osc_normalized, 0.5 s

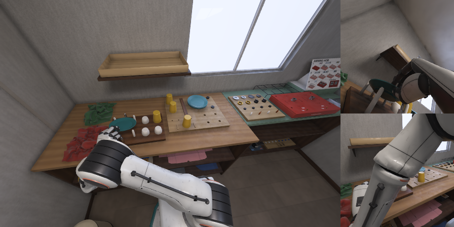R 525 443 968, 87 -28 -40, 38 -13 92, 0, tips 21 59 175, 34 77 178, 7 79 178, -15 61 79, -31 60 72. Base. Head -8 45. Camera 21 148 1590, 70 -10 -70, -14 -99 0

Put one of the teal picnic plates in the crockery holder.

[-0.012, 0.013, -0.234, 0.077, 0.241, -0.006, 0.99, 0.000, 0.000, 0.000, 0.000, 0.000, 0.000, 0.000, 0.000, 0.000, 0.000, 0.000, 0.000, 0.000, 0.000, 0.000, 0.000, 0.000, 0.000, 0.000, 0.000]
